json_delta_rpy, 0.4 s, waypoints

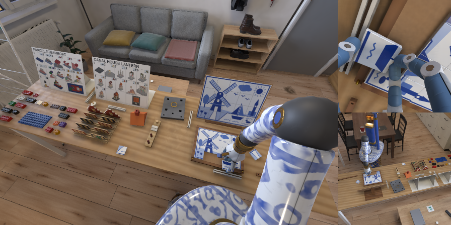R 381 141 39, -6 -3 -100, 87 49 -6, 33, tips 0 -59 148, 7 4 147, -6 4 146. Base. Head 45 54. Camera -7 204 789, 42 42 -81, 71 -71 0

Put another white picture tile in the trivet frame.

{"arm": {"position": {"x": 5.5, "y": 2.6, "z": -9.9}, "rotation": {"roll": -0.2, "pitch": 0.2, "yaw": -0.1}, "grip": 0.13, "thumb": {"thumb_x": 0.0, "thumb_y": 4.6, "thumb_z": 0.3}, "index": {"index_x": -4.1, "index_y": -2.5, "index_z": -2.2}, "middle": {"middle_x": 4.5, "middle_y": -2.9, "middle_z": -2.7}}, "base": {"forward": -0.2, "left": -0.1, "turn_left": 0.0}, "head": {"pan": -0.2, "tilt": 0.0}}
